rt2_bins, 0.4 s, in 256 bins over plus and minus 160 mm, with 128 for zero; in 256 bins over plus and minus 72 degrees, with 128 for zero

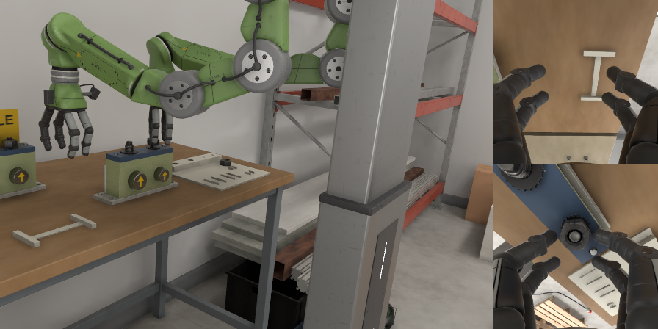R 501 42 148, 0 0 -100, 80 -59 0, 41, tips 19 -29 146, 18 28 147, -18 28 147, -18 -28 147. L 487 352 164, -1 0 -100, -100 -1 1, 70, tips 18 43 146, 18 -43 146, -18 -43 146, -18 43 147. Base. Camera -428 957 426, 54 -80 -25, -81 -58 9

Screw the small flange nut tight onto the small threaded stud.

0 125 132 128 128 128 86 228 128 145 121 128 103 116 128 103 117 128 153 117 128 128 128 128 128 128 114 128 128 128 128 128 128 128 128 128 128 128 128 128 128 128
